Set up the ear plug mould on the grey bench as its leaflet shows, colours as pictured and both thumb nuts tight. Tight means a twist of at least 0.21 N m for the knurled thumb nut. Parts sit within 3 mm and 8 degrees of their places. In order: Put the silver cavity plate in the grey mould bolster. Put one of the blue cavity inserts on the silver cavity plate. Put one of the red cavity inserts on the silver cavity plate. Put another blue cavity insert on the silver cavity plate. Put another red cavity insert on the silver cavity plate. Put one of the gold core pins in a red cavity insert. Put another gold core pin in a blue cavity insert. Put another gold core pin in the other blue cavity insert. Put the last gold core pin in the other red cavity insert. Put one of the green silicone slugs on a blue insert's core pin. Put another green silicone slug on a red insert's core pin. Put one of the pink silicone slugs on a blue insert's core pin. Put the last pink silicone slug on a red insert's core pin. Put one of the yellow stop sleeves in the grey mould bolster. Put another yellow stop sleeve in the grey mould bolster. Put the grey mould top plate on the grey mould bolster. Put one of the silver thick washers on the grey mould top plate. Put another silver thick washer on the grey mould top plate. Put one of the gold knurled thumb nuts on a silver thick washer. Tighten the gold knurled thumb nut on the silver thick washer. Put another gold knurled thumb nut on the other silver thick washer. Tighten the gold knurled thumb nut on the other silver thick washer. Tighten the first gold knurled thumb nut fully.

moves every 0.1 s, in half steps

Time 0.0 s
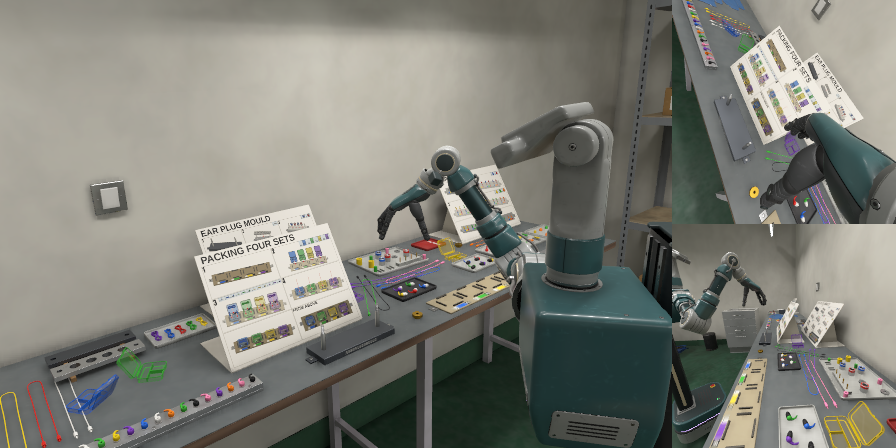C516 R542599559501600499403501526096t515488623i521606624m504606625r487607622l472604602e611614536

R501498496
hold
R501498499i501500500r500489501l500498501
R501498499i502500500m501500500r500458494l502476507
Ri502500500m502500500r502437467l506446496
Rm502500500r503449447l507439468
Rr502477457l505461455
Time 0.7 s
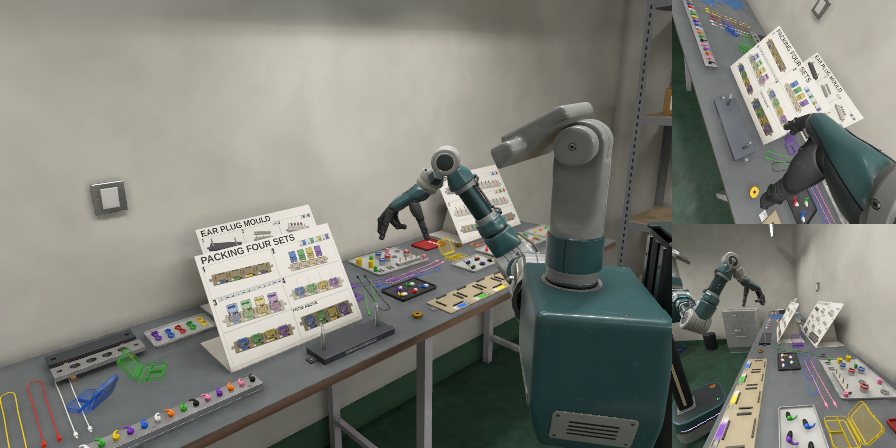C516 R542599559501600499403501526096t515488623i523605624m506606625r489543591l477550598e611614536

Rl501488465
Rr500500496l500500486
Rr500500498l500502495
Rr500500498l500501497
R499500496r500500498l500501497
R494504494499502499500r500500498l501500498
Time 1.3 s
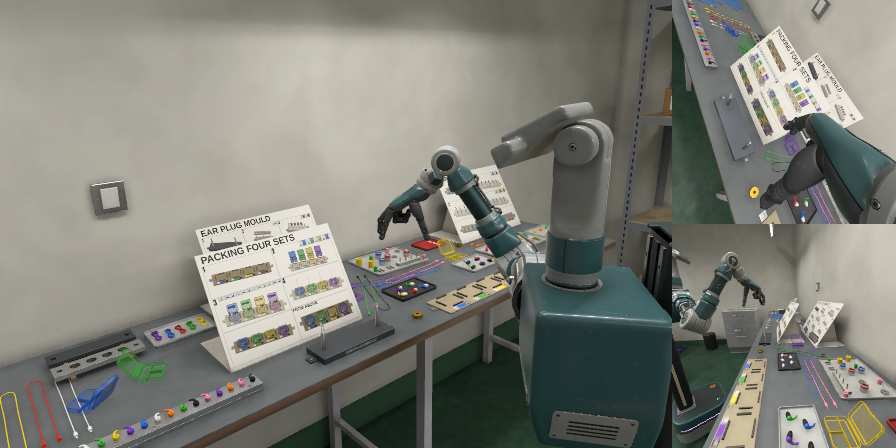C516 R542599559501600499403501526096t515488623i523606624m506606625r490540569l478539561e611614536

R489506491497504500500r500500498
R483508488496504499500e487506501
R479510487494504497500e484508501
R473514484494506497500r500501499e484508501
R471516481493508498500e484506501
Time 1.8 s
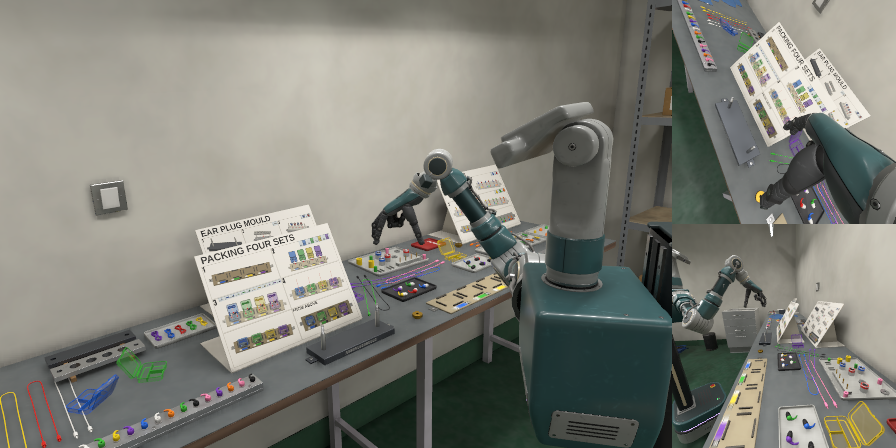C516 R537602556502600495405504530096t515488623i523606624m506606625r490540567l479539559e608614536

R466518477492508497500e482508501
R464518474492510494500e477504502
R459520472492512494500e475506502
R457522470493512496500e475504502
R452522465493512496500e475504502
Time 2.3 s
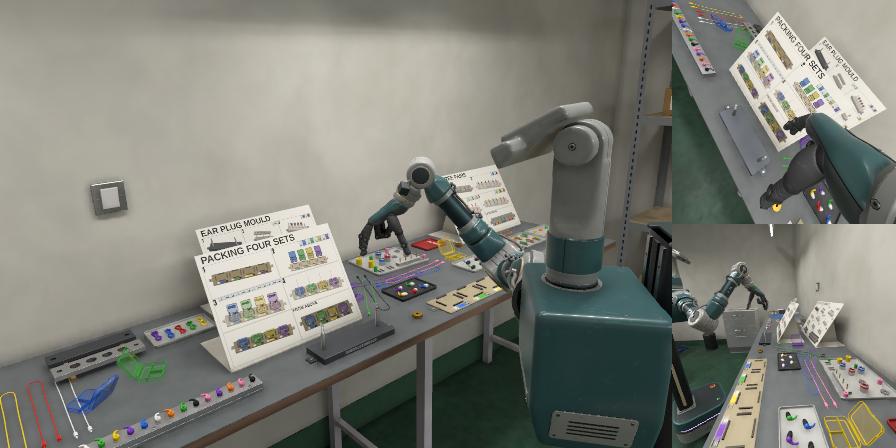C516 R527607550506599488408510538096t515488623i523606624m506606625r490540566l479539559e603615537

R451522461493512496500e472500502
R450522460493514496500e469500502
R450524457493514496500e466500502
R451524455494516494500e466498502
R450522454496516496500e467490504
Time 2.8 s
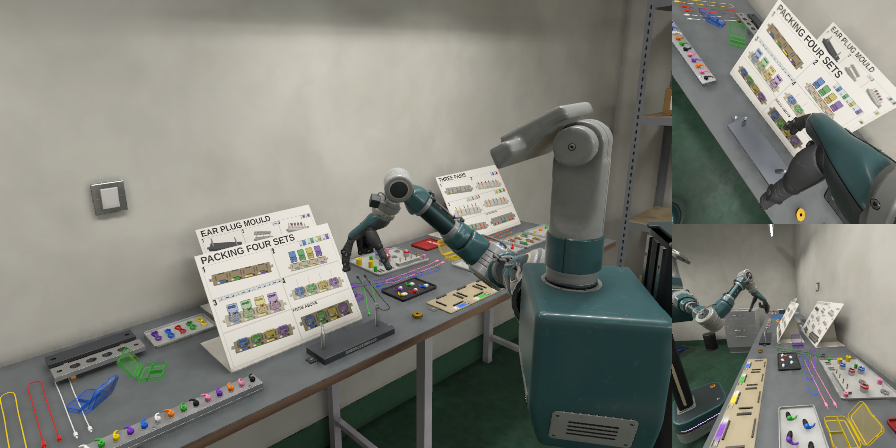C516 R514614540509598481414518548096t515488623i523606624m506606625r490540566l479539559e595614538

R451522453497516494500e467488504
R454524453499516496500e469488502
R457524453501518496500e469484502
R458522454503518497500e473478504
R462522456503518497500e472478502
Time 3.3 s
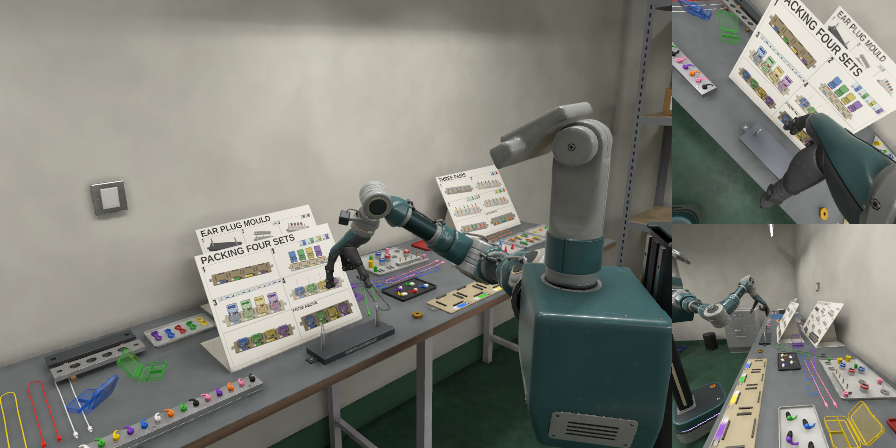C516 R503620528511597480423521560096t515488623i523606624m506606625r490540566l479539559e586610539

R467522457504518499500e475476502
R471522461504518499500e477474502
R475520466507518499500e477472502
R478520469508518500500e479472501
R481520471508518500500e482474501
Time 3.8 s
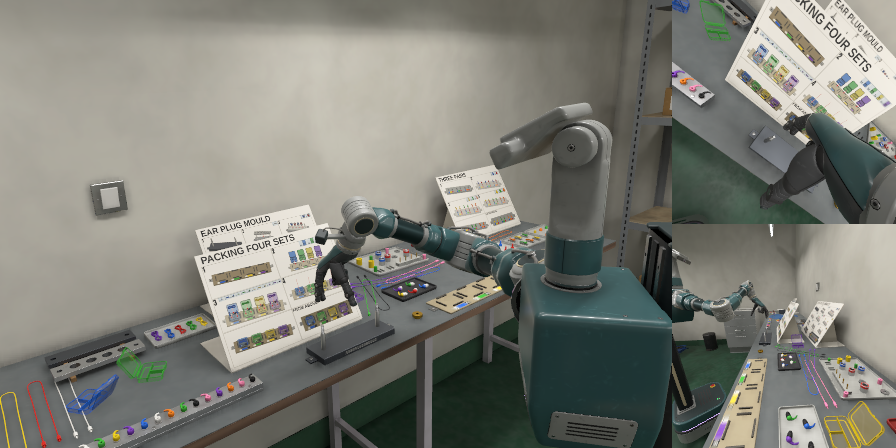C516 R495626519510598483434519572096t515488623i523606624m506606625r490540566l479539559e579603539

R483520477507518502500e484472501
R489520483508518503500e486472500
R493516487511518503500e490470501
R495514489511516503500e489472500
R496514493508516503500e492476500
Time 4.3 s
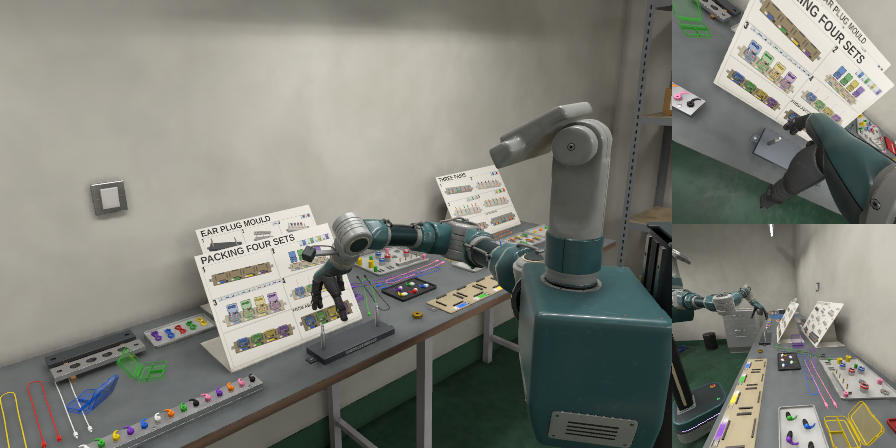C516 R492631516506599490446512583096t515488623i523606624m506606625r490540566l479539559e575596539

R499514496508514503500e496472501
R499512499508514503500e496474501
R500508500507512504500e494480500
R503508500507510504500
R504508501507510504500
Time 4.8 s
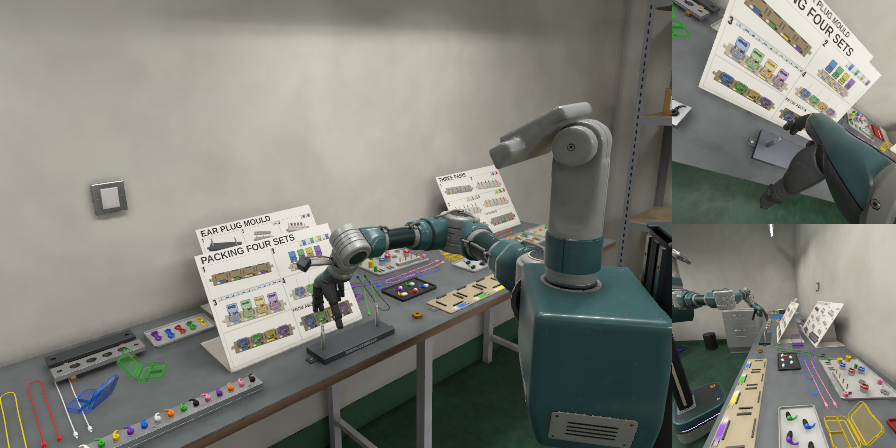C516 R491634516502600496455504589096t515488623i523606624m506606625r490540566l479539559e573591539

R504506501506508503500
R501504501504506501500
R503504500504504501500
R503502500503504500500
hold
